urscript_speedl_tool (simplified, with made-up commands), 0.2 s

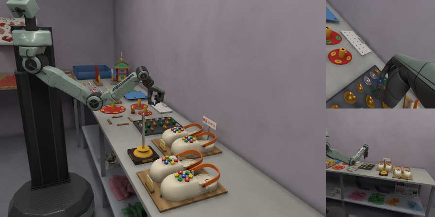R -33 524 1588, 0 100 0, 76 0 65, 4, tips 22 38 129, 25 70 131, 8 53 78, -13 50 70. Base. Camera 667, 1 33 95, 100 -4 0

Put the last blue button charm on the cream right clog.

speedl(in_tool([0.000, 0.000, 0.000, 0.00, 0.00, 0.00]), a=5)
rq_move(254)
set_thumb([0.000, 0.000, 0.000])
set_index([0.000, 0.000, 0.000])
set_middle([0.000, 0.000, 0.000])
set_ring([0.000, 0.000, 0.000])
set_base([0.249, -0.004, -0.17])
